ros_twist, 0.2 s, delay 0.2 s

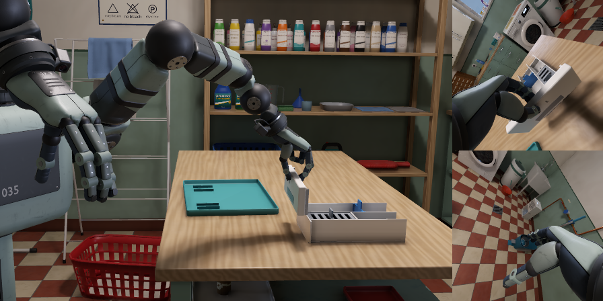R 511 -223 282, 0 0 -100, 100 0 0, 81, tips 13 -10 103, 18 89 104, 3 90 105, -11 90 102. L 431 496 137, -3 5 -100, -80 -60 0, 15, tips 13 -25 104, 19 -52 105, 6 -52 105, -9 -33 50. Base. Camera 936 -590 419, -53 83 -19, 84 54 1

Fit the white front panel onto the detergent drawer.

right_twist: {linear: {x: 0.000, y: 0.000, z: 0.000}, angular: {x: 0.00, y: 0.00, z: 0.00}}
right_gripper: {position: 0.081}
right_thumb: {thumb_x: 0.000, thumb_y: 0.000, thumb_z: 0.000}
right_index: {index_x: 0.000, index_y: 0.000, index_z: 0.000}
right_middle: {middle_x: 0.000, middle_y: 0.000, middle_z: 0.000}
right_ring: {ring_x: 0.000, ring_y: 0.000, ring_z: 0.000}
left_twist: {linear: {x: 0.016, y: -0.009, z: -0.003}, angular: {x: 0.00, y: 0.01, z: -0.02}}
left_gripper: {position: 0.000}
left_thumb: {thumb_x: 0.000, thumb_y: 0.000, thumb_z: 0.000}
left_index: {index_x: 0.000, index_y: 0.000, index_z: 0.000}
left_middle: {middle_x: 0.000, middle_y: 0.000, middle_z: 0.000}
left_ring: {ring_x: 0.000, ring_y: 0.000, ring_z: 0.000}
cmd_vel: {linear: {x: 0.000, y: 0.000}, angular: {z: 0.00}}
